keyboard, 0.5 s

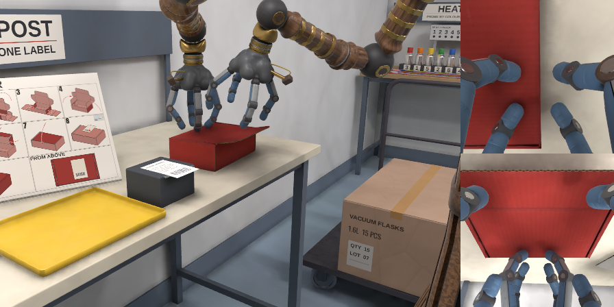R 23 258 1293, -31 94 18, -93 -25 -28, 145, tips 0 -82 179, 82 0 179, 0 82 179, -83 0 179. L -108 318 1371, 0 100 -1, -97 0 -24, 58, tips 0 38 179, 38 -1 179, -1 -39 179, -38 0 179. Base. Camera 1264, 0 29 96, 100 0 0

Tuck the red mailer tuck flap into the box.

R> a2 f31 w1 L> z6 index 0 1 -1 middle 0 1 0
